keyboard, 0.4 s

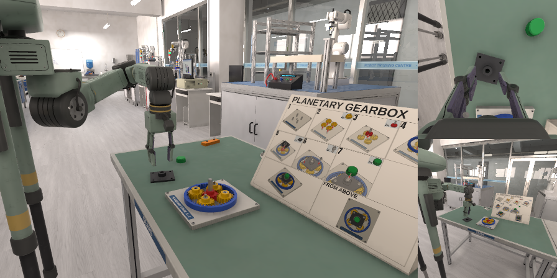R -153 283 795, -5 100 9, 88 0 48, 46. Base. Camera 354, 0 27 96, 100 0 0

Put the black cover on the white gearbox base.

> f6 w1
